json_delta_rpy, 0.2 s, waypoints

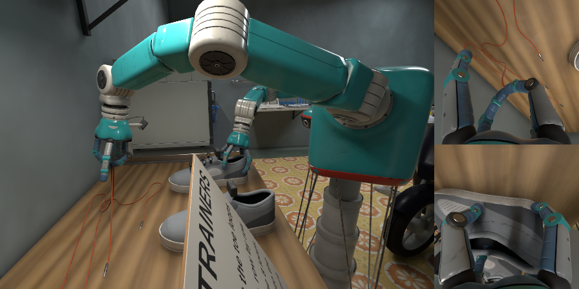R 369 172 54, 9 39 -92, -99 16 -3, 91, tips 0 -57 123, 59 0 124, 0 48 123, -54 0 123. L 578 487 151, 16 14 -98, -76 -61 -21, 0, tips 0 4 113, 75 0 122, 0 -5 113, -75 0 122. Base. Camera 100 817 364, 43 -85 -30, -89 -45 -3

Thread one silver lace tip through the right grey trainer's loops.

{"right": {"position": {"x": 0.2, "y": 0.3, "z": -0.8}, "rotation": {"roll": 0.2, "pitch": 0.4, "yaw": 0.1}, "grip": 0.61, "thumb": {"thumb_x": 0.0, "thumb_y": 36.6, "thumb_z": -5.9}, "index": {"index_x": -49.0, "index_y": -5.0, "index_z": -9.0}, "middle": {"middle_x": 0.0, "middle_y": -44.0, "middle_z": -15.0}, "ring": {"ring_x": 48.0, "ring_y": -4.0, "ring_z": -13.0}}, "left": {"position": {"x": 20.0, "y": -39.1, "z": 6.9}, "rotation": {"roll": -0.2, "pitch": 0.0, "yaw": 0.1}, "thumb": {"thumb_x": 0.0, "thumb_y": -19.1, "thumb_z": -20.6}, "index": {"index_x": 0.9, "index_y": 0.0, "index_z": -0.2}, "middle": {"middle_x": 0.0, "middle_y": 27.1, "middle_z": -30.5}, "ring": {"ring_x": -0.4, "ring_y": 0.0, "ring_z": -0.2}}}
